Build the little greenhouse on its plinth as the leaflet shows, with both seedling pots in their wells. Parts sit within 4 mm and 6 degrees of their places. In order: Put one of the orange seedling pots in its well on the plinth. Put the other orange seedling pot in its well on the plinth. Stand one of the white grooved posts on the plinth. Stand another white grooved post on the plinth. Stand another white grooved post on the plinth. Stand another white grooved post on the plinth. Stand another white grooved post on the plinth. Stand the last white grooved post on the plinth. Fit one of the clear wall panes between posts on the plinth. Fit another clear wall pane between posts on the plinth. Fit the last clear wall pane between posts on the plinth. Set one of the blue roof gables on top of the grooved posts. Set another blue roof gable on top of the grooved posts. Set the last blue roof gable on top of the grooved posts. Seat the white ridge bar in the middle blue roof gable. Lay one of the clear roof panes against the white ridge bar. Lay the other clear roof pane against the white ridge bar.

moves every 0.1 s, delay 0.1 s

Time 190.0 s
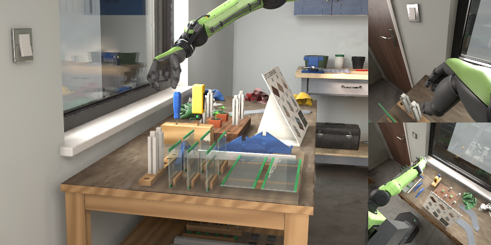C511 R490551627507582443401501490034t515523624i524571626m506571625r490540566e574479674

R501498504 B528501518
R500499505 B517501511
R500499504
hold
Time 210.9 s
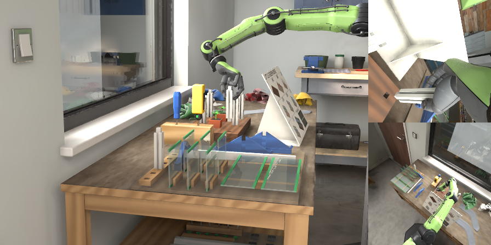C511 R548576740486582444596498472020t515529625i524563626m506564625r490542558e594506774

R500515500e500519499
R500509500e500512499
R500504499
hold
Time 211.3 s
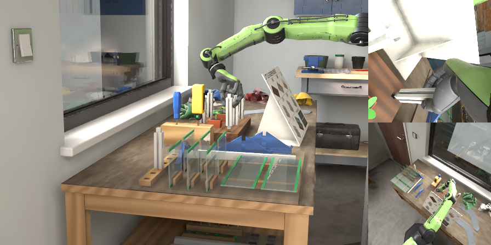C511 R548581740486582444596497472020t515529625i524563626m506564625r490542558e594511773

hold
hold
hold
R501504500501499500500
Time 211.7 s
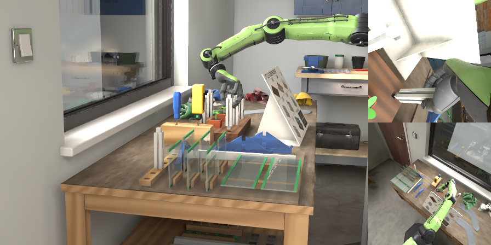C511 R548582740486582444596497472020t515529625i524563626m506564625r490542558e594511773

R502506500502499501500
R502504500
hold
R501500501500500500500
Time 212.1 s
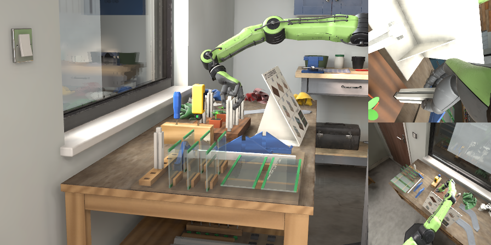C511 R548583740486583445596499473020t515529625i524563626m506564625r490542558e594511773

hold
R500500500
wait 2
R501501500
R501502500
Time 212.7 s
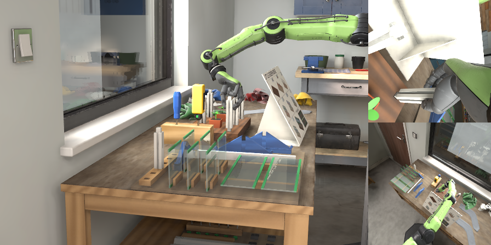C511 R548584740486583445596499473020t515529625i524563626m506564625r490542558e594511773

R500503500e500504500
R500503500e500505499
R500503500e500505499
R500503499e500504500
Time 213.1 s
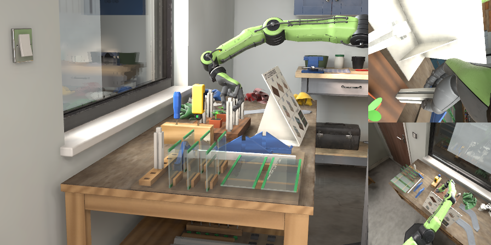C511 R548585741486583445596498473020t515529625i524563626m506564625r490542558e594513773

R500504500e500505500
R500504500e500505500
R500504500e500504500
R501503500e500503500
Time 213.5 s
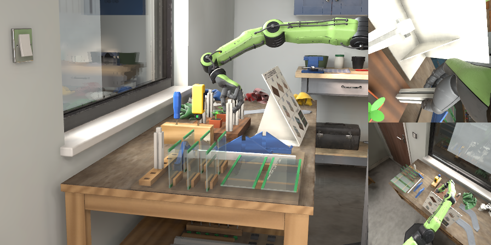C511 R548587741486583445596499473020t515529625i524563626m506564625r490542558e594515773

R501502500e500502500
Re500502500
hold
Rt502507498i499496499
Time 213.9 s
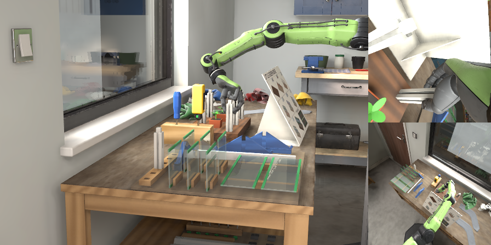C511 R548587741486583445596498473020t514529624i524563626m506564625r490542558e594515773

Rt502508498m500497499r500500499
Rt502509498i499495499
Rr500501498
Rt501505499i500497499m500498499r500500499
Rt500501500i500500499m500499500r500500501
Rt500499500i500502500m500502500
Rt500497500i500503500m500503500
Rt500496500i500504500m500504500
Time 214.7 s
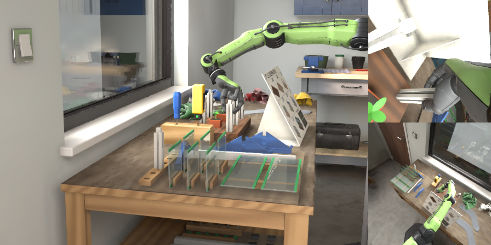C511 R548587741486583445596498473024t514527625i524565626m506566625r490543558e594515773

Rt501494500i500507500m500505500r500499502
Rt501496500m500504500r500498504
Ri500503500r500499505
Rr500500502
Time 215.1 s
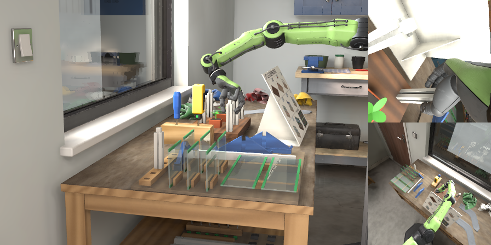C511 R548587741486583445596498473034t515522625i524572626m506571625r490541561e594515773

Rr500500503
Rr500500503
Rr500500504
Rr500500504
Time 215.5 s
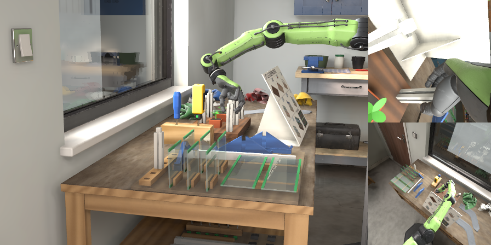C511 R549587741486583445596498473034t515522624i524571626m506571625r490541564e594515773

Rr499499504
Rr499499504
R500500499
R500495499r500500503e500494500
R500487499e500485500
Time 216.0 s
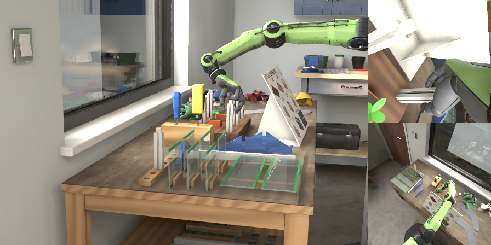C511 R548587741486583445596498473034t515522624i524571626m506571625r489540568e594514773

R501479500r501500499e500479500
R502473500r501500498e500477499
R501471500e500476499
R500474499r500500498e500477499
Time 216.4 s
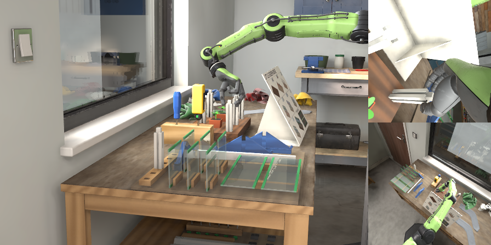C511 R548577741487583445596498474034t515522624i524571626m506571625r490540567e594504773

R501477500e500478500
R502477500e500478500
R502478500e500478500
R501483500e500479501
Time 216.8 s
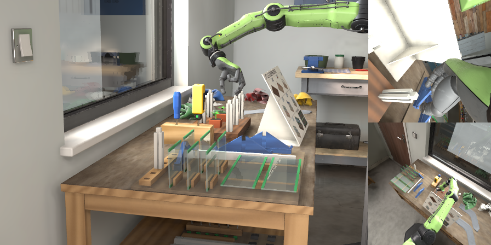C511 R548567740487583445596498474034t515522624i524571626m506571625r490540566e594494773

R501491500e500487501
hold
hold
hold
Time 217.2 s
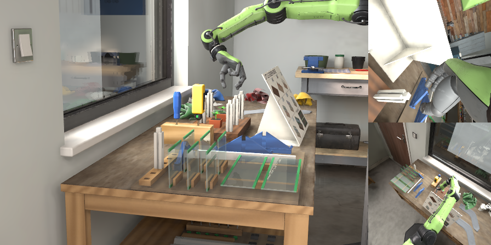C511 R549563741486583445596499473034t515522625i524571626m506571625r490540566e594491773

hold
hold
B503500506
B512500520
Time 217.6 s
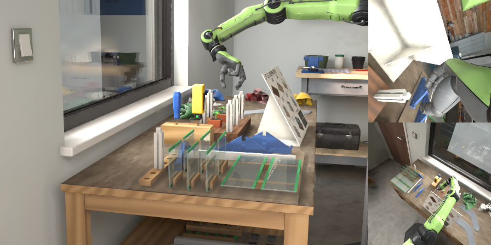C511 R548563740486583445596499474034t515522625i524571626m506571625r490540566e593491772

R500500498 B523501539
R499500494 B531502557
B535502564
R501500496 B534502561
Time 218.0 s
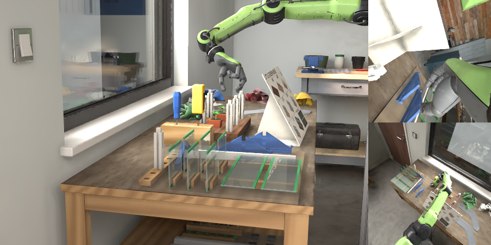C511 R546563705494583444599498487034t515522625i524571626m506571625r490540566e587491744

B527502550
B517501534
R501498505 B509501513
R500499506 B511501502
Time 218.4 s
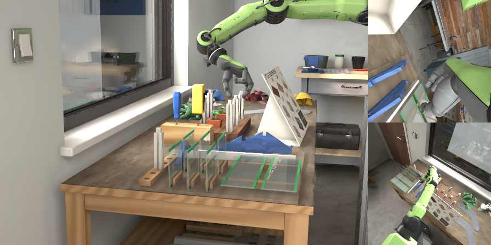C511 R549563679500583444600498497034t515522625i524571626m506571625r490540566e585491722

B522501499
B536501501
B547501504
B556501505
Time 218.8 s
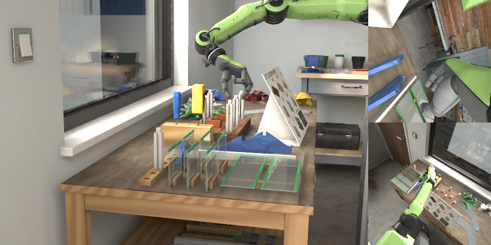C511 R546563667500582443600498497034t515522625i524571626m506571625r490540566e583491709

B561501505
B563501504
B562501504
B558501503
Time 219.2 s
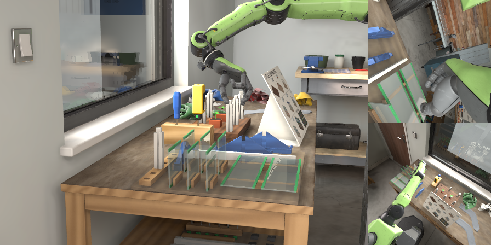C511 R543563637501583444600498499034t515522625i524571626m506571625r490540566e578491680

B551501503
B541501502
B529500500
B516500499
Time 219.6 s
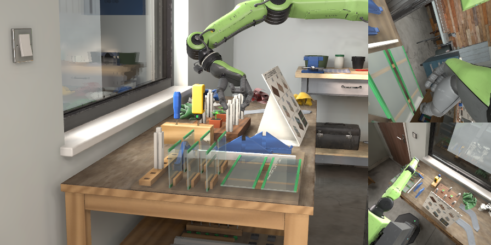C511 R541564617501583444600498500034t515522625i524571626m506571625r490540566e576491663

hold
hold
hold
hold
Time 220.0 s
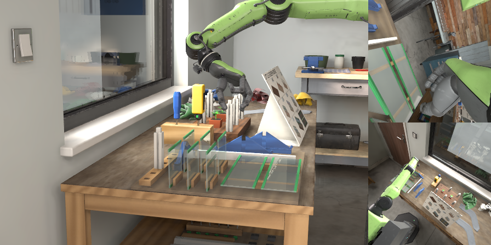C511 R540563617501583444600498500034t515522625i524571626m506571625r490540566e575491660

hold
R496503498502504501500 B500500500
R491506498504509502500
R487508497506513503500
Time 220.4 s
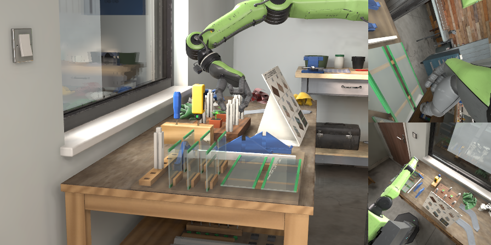C511 R538565616496584446600500493034t515522625i524571626m506571625r490540566e575491660

R484509496506515504500
R482509496506516504500
R482508497506517504500
R482507497505518503500
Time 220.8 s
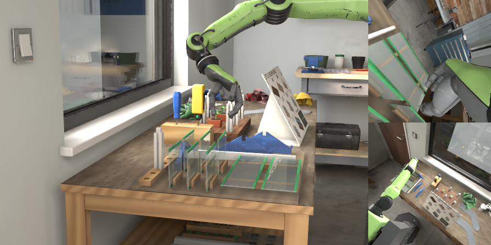C511 R530569615480588457595507470034t515522625i524571626m506571625r490540566e575491660

R482506497505518503500
R482506497504517503500
R482505497503517504500
R482504498503518503500
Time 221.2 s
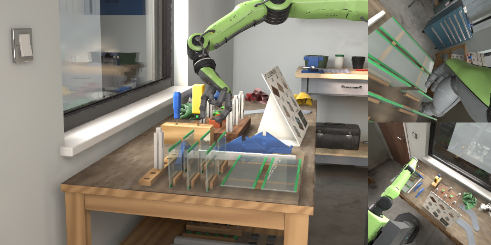C511 R522571614467589470584513447034t515522625i524571626m506571625r490540566e575491660

R481504499502518503500
R481503499502518503500
R482502499501518503500
R482501499500518503500
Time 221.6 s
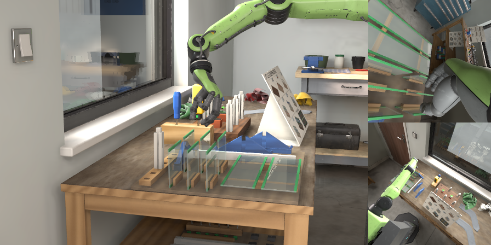C511 R515573614458589481569518429034t515522625i524571626m506571625r490540566e575491660

R482501500500518503500
R483500500499518503500
R483500500498518503500
R483499501498518503500
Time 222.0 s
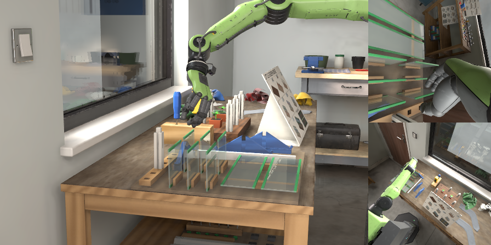C511 R506573615451587494544519412034t515522625i524571626m506571625r490540566e575491660

R483498502498518503500
R483497501497517503500
R483496501496517503500
R483496502495518503500
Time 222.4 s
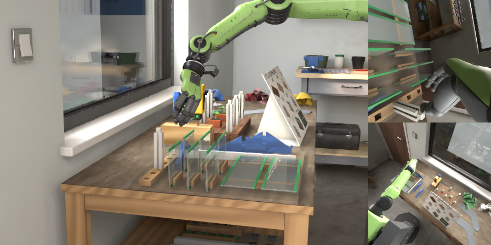C511 R498572616447585504518516403034t515522625i524571626m506571625r490540566e575491660

R484496503495518503500
R484495503495517503500
R485494502494516504500
R486494502494516504500
